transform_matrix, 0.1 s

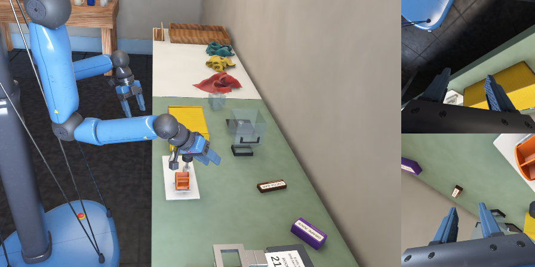R 524 -388 149, 73 -4 -68, -43 75 -50, 40. L 359 58 115, 22 -26 -94, 89 45 8, 66. Base. Camera 103 -1212 837, 35 77 -54, 93 -36 9
right matrix: -0.534 -0.430 0.728 0.524 -0.659 0.751 -0.039 -0.388 -0.530 -0.501 -0.684 0.149; gripper: 0.040
left matrix: -0.408 0.887 0.215 0.359 0.852 0.455 -0.258 0.058 -0.327 0.078 -0.942 0.115; gripper: 0.066
base: 0.000 0.000 0.000

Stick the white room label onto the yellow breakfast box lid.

right matrix: -0.578 -0.476 0.663 0.521 -0.754 0.623 -0.211 -0.452 -0.312 -0.621 -0.719 0.146
left matrix: -0.554 0.768 0.319 0.318 0.718 0.636 -0.284 0.080 -0.421 0.072 -0.904 0.112
